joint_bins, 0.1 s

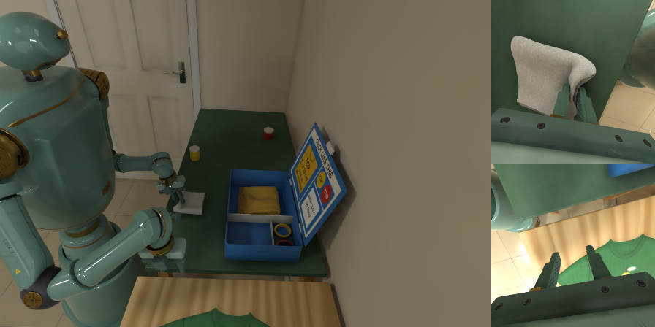R joints 25 25 -13 112 150 155 49, 438 -262 906, 9 9 -99, 100 -1 9, 45. L joints -2 -3 -20 114 133 113 70, 362 126 781, 26 -1 -97, -97 0 -26, 14. Torso joints 357. Base. Camera 617 -678 1597, 2 80 -59, 100 2 5

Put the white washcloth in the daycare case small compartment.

128 128 128 128 128 128 128 104 129 128 128 127 127 130 128 19 128 128 128 128
